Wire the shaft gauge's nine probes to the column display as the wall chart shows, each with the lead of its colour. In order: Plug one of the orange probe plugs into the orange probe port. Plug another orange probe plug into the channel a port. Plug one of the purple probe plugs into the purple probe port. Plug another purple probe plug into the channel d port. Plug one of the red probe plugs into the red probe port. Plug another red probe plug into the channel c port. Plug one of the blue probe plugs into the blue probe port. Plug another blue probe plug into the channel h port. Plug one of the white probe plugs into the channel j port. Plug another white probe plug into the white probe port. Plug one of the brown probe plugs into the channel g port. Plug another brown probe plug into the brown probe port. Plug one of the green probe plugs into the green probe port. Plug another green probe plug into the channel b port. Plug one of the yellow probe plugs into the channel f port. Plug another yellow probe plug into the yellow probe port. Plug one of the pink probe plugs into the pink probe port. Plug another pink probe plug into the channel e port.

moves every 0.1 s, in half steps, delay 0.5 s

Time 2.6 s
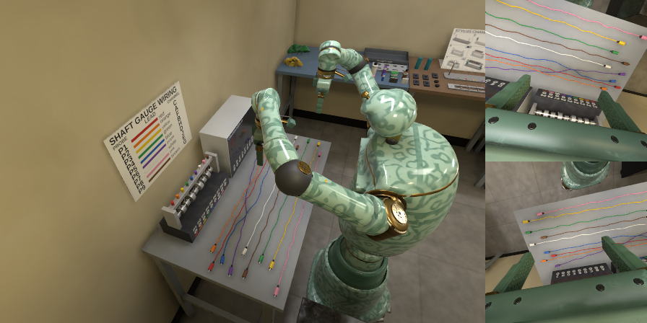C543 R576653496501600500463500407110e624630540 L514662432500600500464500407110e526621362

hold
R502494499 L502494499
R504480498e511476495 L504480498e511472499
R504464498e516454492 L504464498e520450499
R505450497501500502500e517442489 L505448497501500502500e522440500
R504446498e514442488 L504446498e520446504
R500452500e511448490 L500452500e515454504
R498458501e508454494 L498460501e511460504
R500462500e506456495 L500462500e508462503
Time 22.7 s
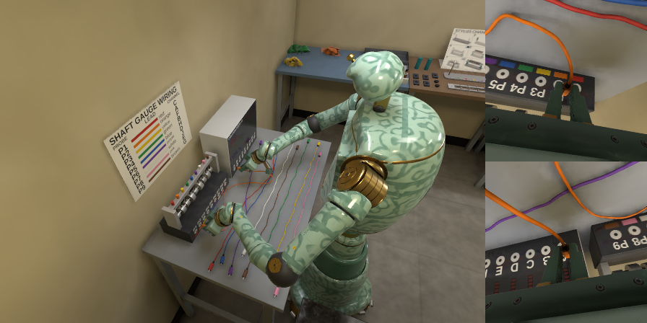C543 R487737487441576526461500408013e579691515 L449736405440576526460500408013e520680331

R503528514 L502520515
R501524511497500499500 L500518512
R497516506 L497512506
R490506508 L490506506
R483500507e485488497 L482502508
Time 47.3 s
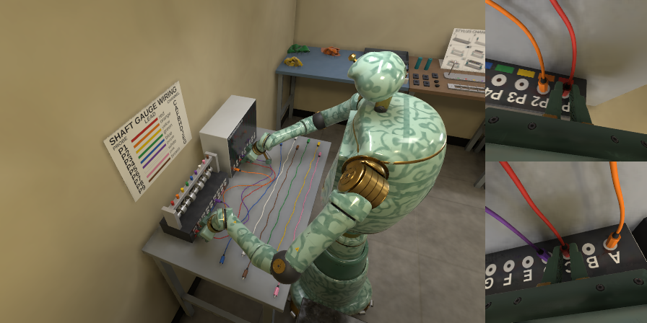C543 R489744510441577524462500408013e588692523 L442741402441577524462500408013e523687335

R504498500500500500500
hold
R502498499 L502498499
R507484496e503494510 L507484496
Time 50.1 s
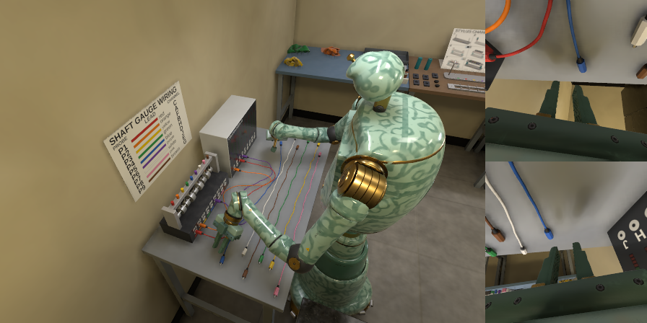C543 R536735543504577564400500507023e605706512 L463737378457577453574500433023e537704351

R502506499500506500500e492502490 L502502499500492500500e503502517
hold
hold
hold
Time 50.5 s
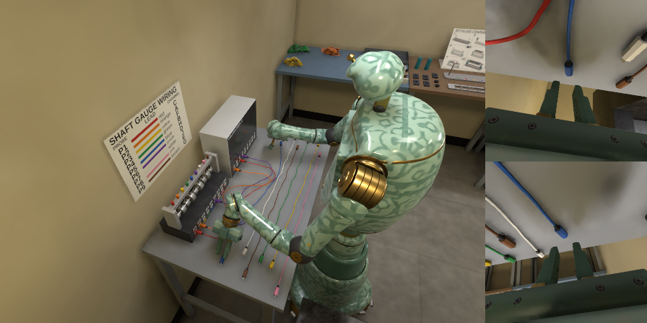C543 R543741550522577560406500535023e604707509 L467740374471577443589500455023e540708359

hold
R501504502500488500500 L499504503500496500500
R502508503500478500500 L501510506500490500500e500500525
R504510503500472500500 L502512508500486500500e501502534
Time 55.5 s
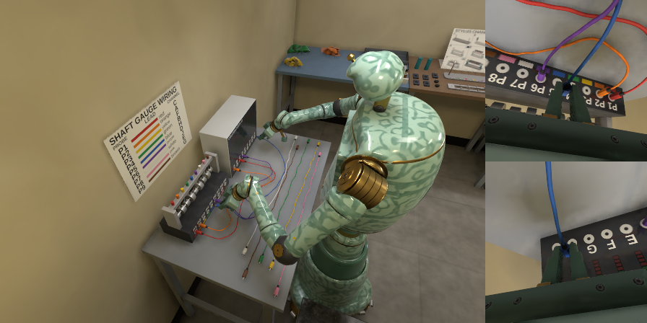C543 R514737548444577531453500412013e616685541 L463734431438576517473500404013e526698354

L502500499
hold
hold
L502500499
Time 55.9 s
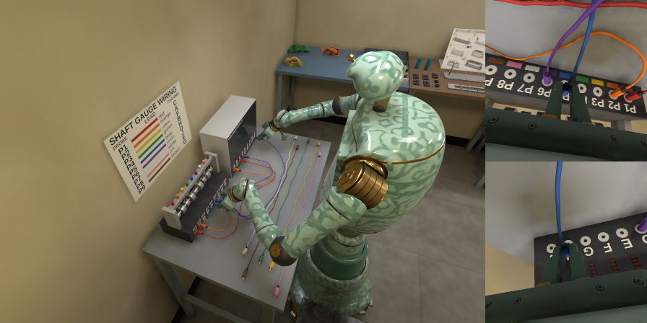C543 R512737549441577525461500408013e616683542 L461735433441577525462500408013e524695353

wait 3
R497510499 L498510501500502500500
R496522500 L497520502
R494530501 L495524503
R494528501 L495522503
R494520501 L494516501
R492510502 L492510502
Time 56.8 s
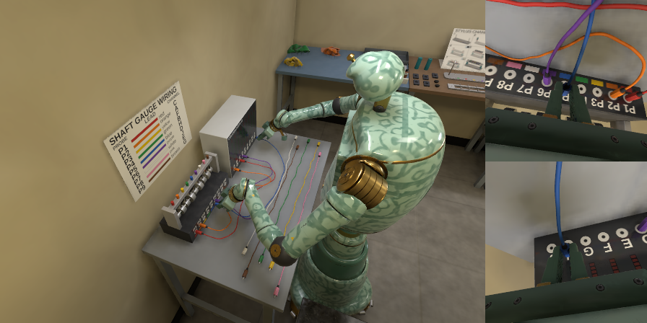C543 R512737549441577525461500408013e616683542 L461736433440577525462500408013e524696352

R487502505 L487504505
R482500508 L482500508
R475498509 L476498511
R472500511 L467498514
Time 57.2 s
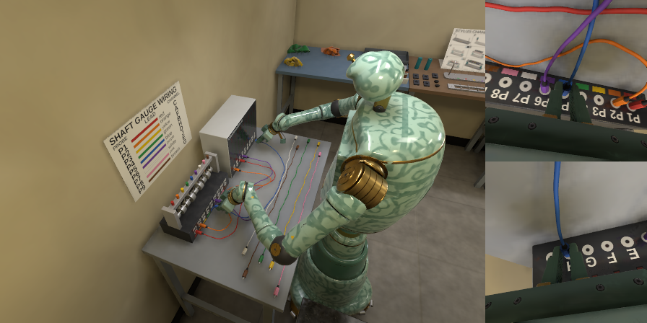C543 R511743549441577525461500408013e614686540 L460741433441577525461500408013e524696354

R474500510 L465498515
hold
hold
hold
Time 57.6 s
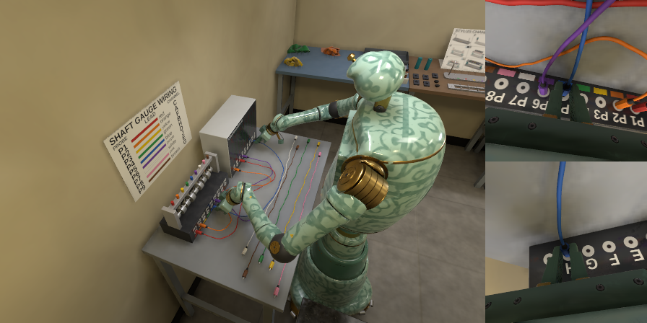C543 R508744550441577525461500408013e611686539 L458742434441577524461500408013e523696355

R496500500e508494507 L487498505e500498491
R503498498 L502498499e507502480
R505498497 L510504497e509504483
L512502498e503502494
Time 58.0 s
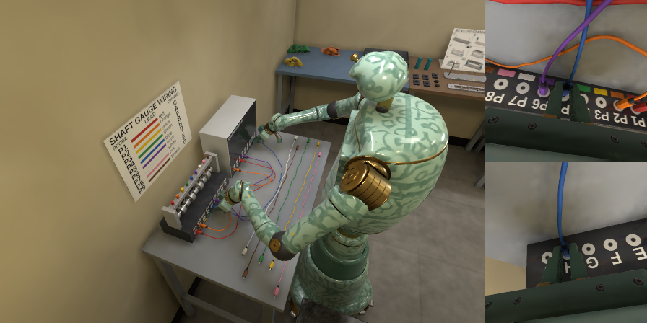C543 R506744551442577525461500408013e608686538 L458742434443579523461499408013e523695357

R503498498501500502500
hold
R503498498
hold
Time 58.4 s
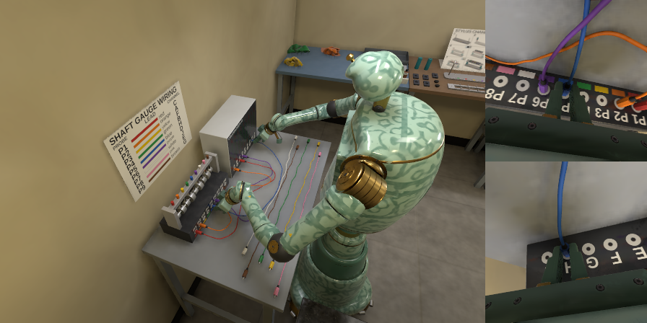C543 R506744551441577525461500408013e610685539 L457741434440576525461500408013e523695355

hold
hold
L502496499
hold
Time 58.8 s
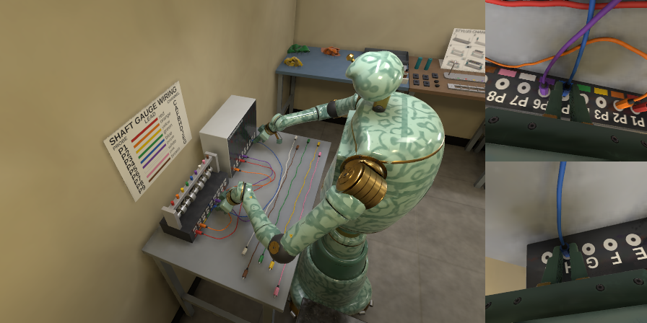C543 R506744551441576526461500408013e610686539 L458742434441577525461500408013e523696355

L501498497
hold
hold
L505498497
L508498493
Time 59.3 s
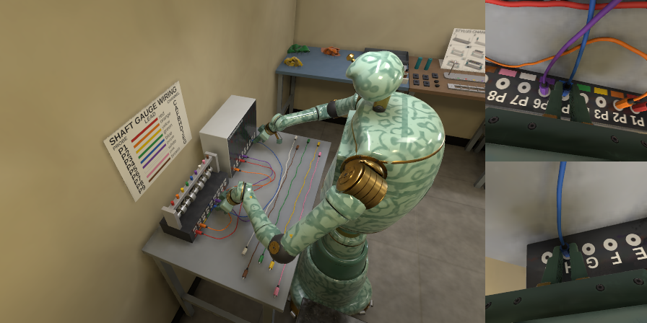C543 R506744551441576526461500408013e610686539 L459742434441577525461500408013e523696355

hold
hold
hold
hold
L498498501
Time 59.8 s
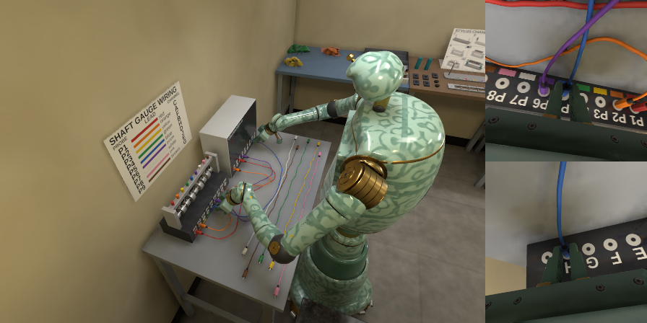C543 R506744551441576526461500408013e610686539 L459742434441577525461500408013e523696354

L495498503
L489498504
L485498506
L479498507
L474498510
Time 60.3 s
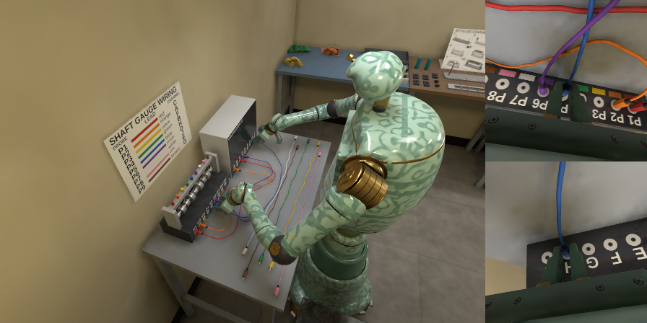C543 R506744551441576526461500408013e610686539 L459742433441577525461500408013e524696354

L475498509
L482498505
hold
hold
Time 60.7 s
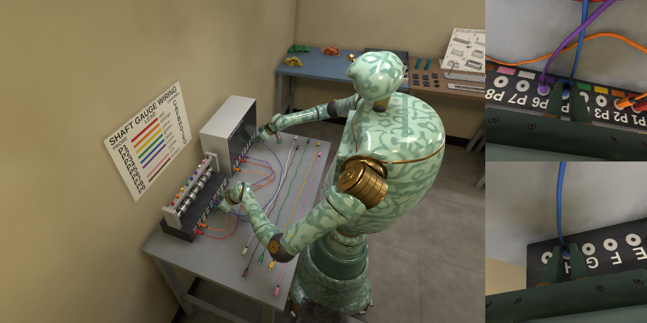C543 R506744551441576526461500408013e610686539 L457741434441577525461500408013e523695355

L496498500
L505496497
L507496496
hold
L506496499501500502500
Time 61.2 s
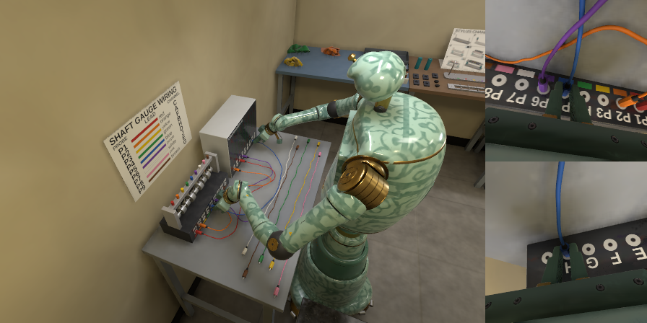C543 R507744551441576526461500408013e609686539 L456741435442578524461500408013e522695357

hold
hold
R503498498500500500514 L506496499500500500514
R503498498500500500510 L505496497500500500510
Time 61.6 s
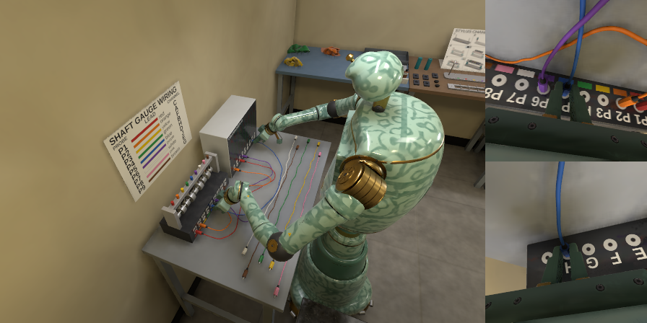C543 R507744551441577526461500408013e610686539 L456741435441577525461500408013e522695356

hold
hold
R500496500 L502498499
R508482498 L510482497
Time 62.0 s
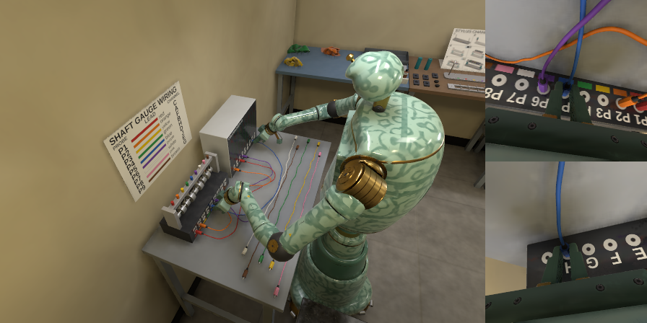C543 R507744551441576526461500408013e610686539 L456741435440576525461500408013e522695356

R518468495500502500500 L518468492500498500500
R527464492500516500500 L524462485500484500500
R534468495500530500500 L527466478500468500500e515514506
R543474499498538501500 L528472468500460500500
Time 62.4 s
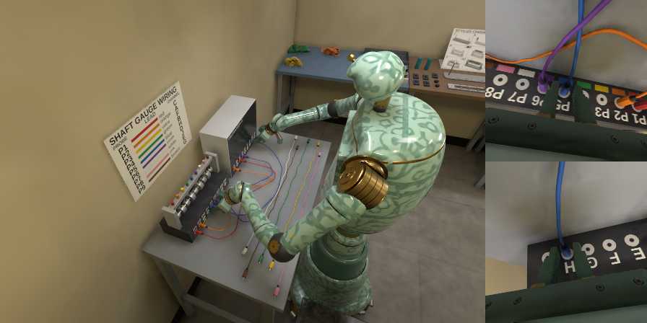C543 R507744550441576525461500408023e610686539 L457741434440576525461500408023e523695356

R550476504498540501500 L532476459500460500500
R556482506500542500500 L533480452500460500500
R559486508500542500500 L534486449498458501500
R560492510499542498500 L532492446498458501500
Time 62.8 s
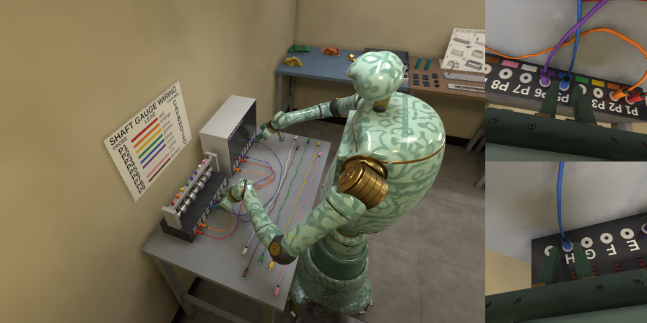C543 R510739549442577528457500410023e613685540 L460736432440576523465500406023e524696354

R560494513499542498500e514510492 L530494447498458501500
R560498513499542498500 L529496445498458501500
R560500513500542500500 L531500444498458501500e544524517
R560504513500542500500 L531502444497460499500
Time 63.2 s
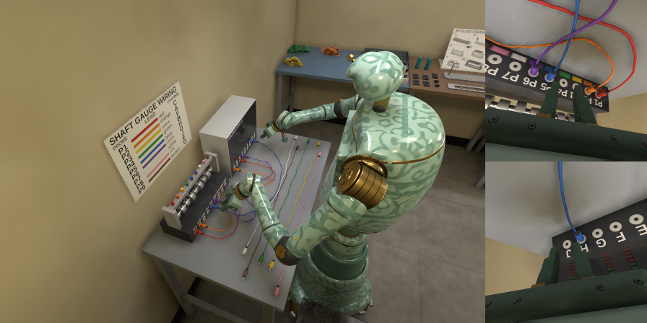C543 R520734550451576542434499425023e618687539 L466731425436577506492501400023e529701355

R560502513502542499500 L531504444499460498500
R561506514501542497500 L528506443500458500500
R561508514499542498500 L528508443498458501500
R561510514499542498500 L528510443498458501500
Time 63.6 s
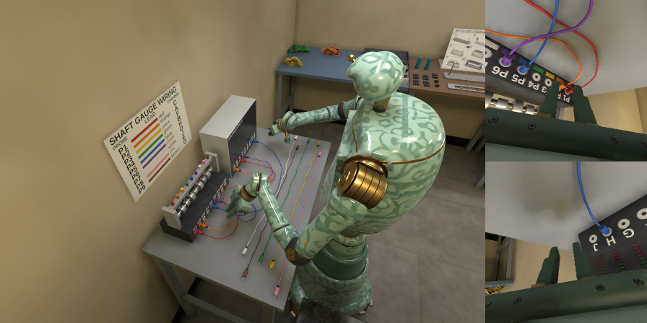C543 R532732552466577554415499448023e622689538 L472730414437576487521501402023e539707358

R561514514499542498500e510520476 L529512445498460501500
R561516514500542500500 L527516446497460499500
R558520514500542500500 L527520446497458499500e531508519
R555526513499542498500 L526526449500458500500
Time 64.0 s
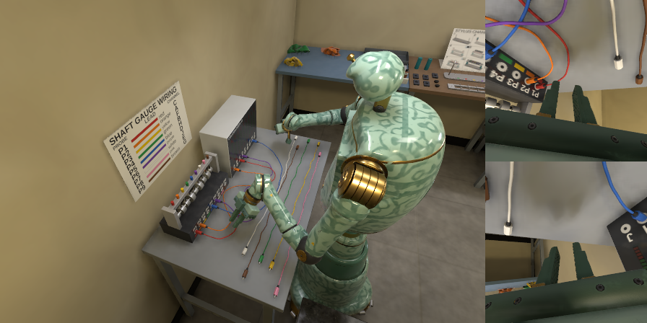C543 R546733555485577563402500478023e626694532 L479731401445577468551501414023e551712362

R550530511499542498500 L522528453500460500500
R536528507502538499500 L516528468500464500500e521502538
R521526504502532499500e475530455 L512524484497468499500e516500549
R507516501499520498500 L506516494e508500535
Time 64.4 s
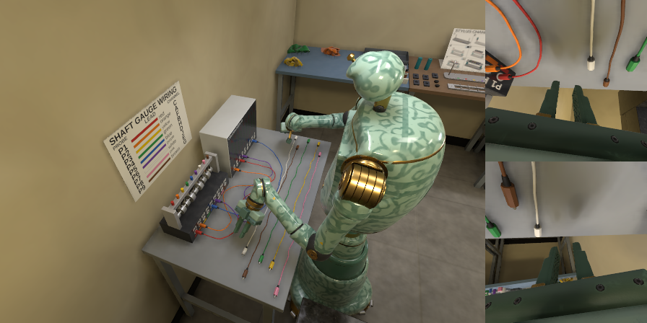C543 R556735558501577564400499503023e628697529 L484733391454577455571500429023e557714365

R503506498 L502506499500494500500e502500512
L500500500
hold
hold
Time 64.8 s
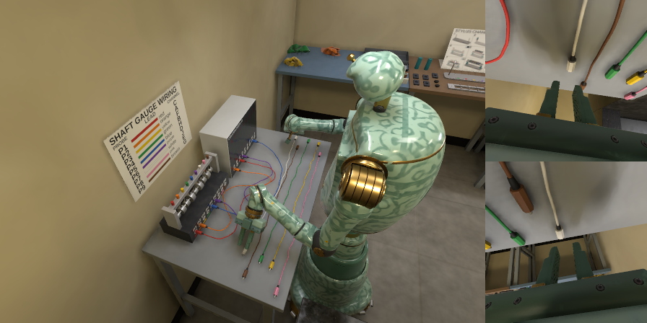C543 R566740560520577561405499532023e628703522 L488739381469577444588500452023e562715370

hold
L498500501
L498500501
L498500501
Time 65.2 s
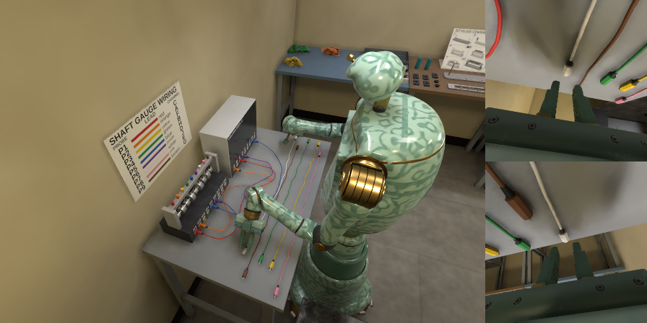C543 R567742561526577559408500540023e625706517 L489741381474577442592500460023e563715375

hold
hold
hold
R503514505 L503516510
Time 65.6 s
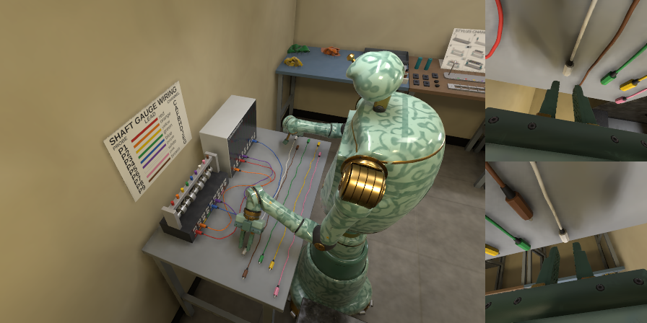C543 R567742561526577559408500540023e625706517 L489741381474577442591500460023e563715375

R505530509 L506532519498498501500
R504536507 L505536518
R501530502501498502500 L502530508
R499520498 L500520500
R500512500 L501512497
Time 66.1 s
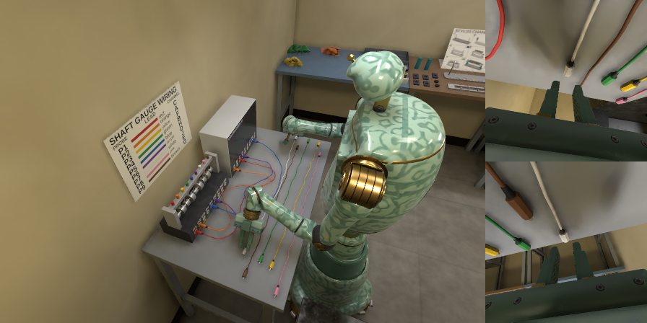C543 R567742561526577559408500540023e625706517 L488741381474577442591500460023e563715375

R500504500500500500500
hold
hold
R500502500500500500477 L501500502502500499477
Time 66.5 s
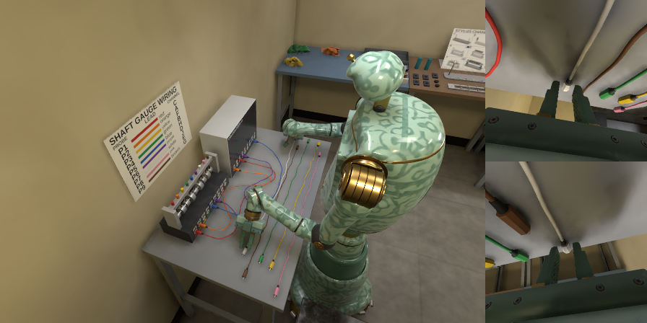C543 R568749562525577559408500540023e626705519 L489748384475576440592500461023e563715375

hold
hold
L500500500
hold
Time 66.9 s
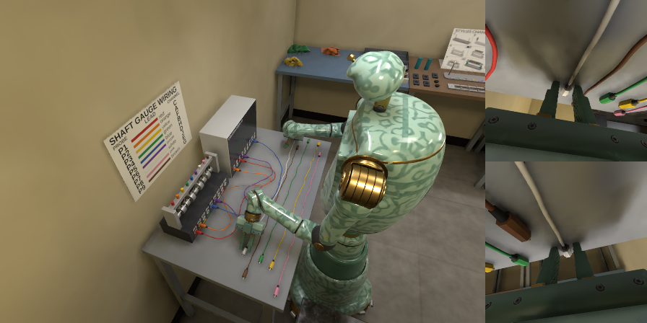C543 R568750562525576559408500539023e626704519 L489749384474576441592500461023e563715374

hold
R501502502
hold
hold
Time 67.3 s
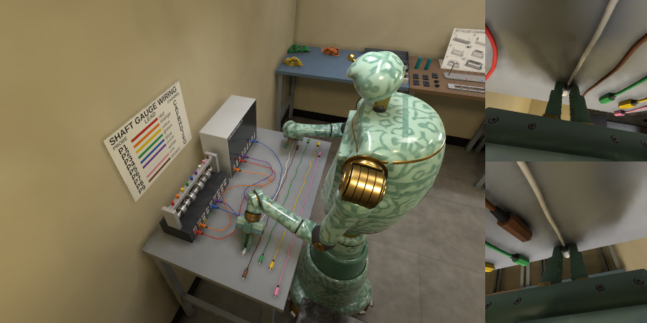C543 R568750561525576559408500539013e626705519 L489749384475577441592500461013e563715375

R495494503500494500500 L495490503500508500500
R490484506500486500500 L488478507500516500500
R482470508501474502500e516478532 L479464516500524500500
R476464506500466500500e521470541 L476456523500532500500e480498477
R469460506500462500500 L473454533500538500500
R463460504500460500500 L470456542500540500500
R458462503500460500500 L471462551500538500500
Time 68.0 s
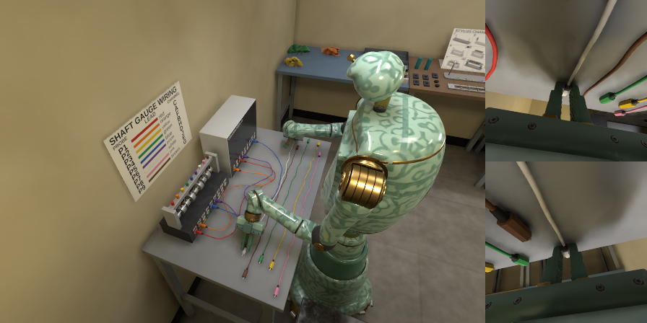C543 R567750562524576560407500538013e626704519 L489748384474577442591500459013e563715374

R455464502500460500500 L475468558500538500500
R452468499501460502500 L477474561500540500500e465490490
R451472498501460502500 L478478563502540499500e463488486
R449478494500460500500 L481484565502540499500e462488489
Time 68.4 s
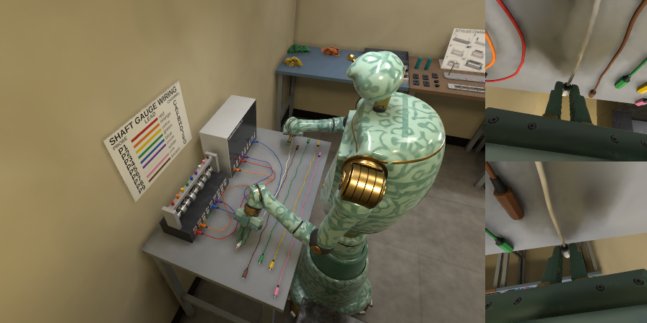C543 R563743563511576564401500517013e629699527 L484740389461577449580500440013e559715370

R446482493500460500500 L482490567502538499500e463488491
R446488493501460502500 L483494569502538499500
R445492492501460502500 L485496568502540499500
R446496489500460500500 L486498570503540501500
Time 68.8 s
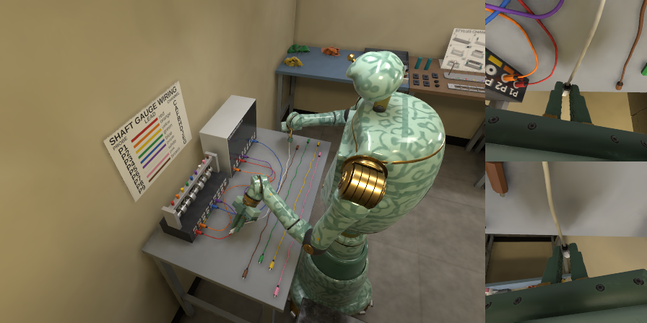C543 R554736564493576564401500488013e630693533 L479733400449576461560499420013e553713369

R447500486500460500500 L486502570503540501500
R447504486499460503500 L486506570502540499500e457478497
R448508488499460503500 L488508569502540499500e457476497
R448510488500460500500 L491512569502540499500e461476499
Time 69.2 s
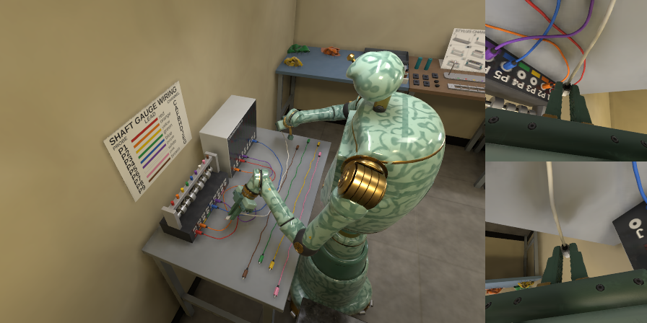C543 R543733562475576560408500461013e629688538 L475731414440577477535499406013e545710368

R449514487500460500500 L490514568502540499500e464476502
R455516489501460502500 L490514560502540499500e466476501
R462516489501462502500 L491514553502538499500e469478497
R473512492500468500500 L492512539502532499500
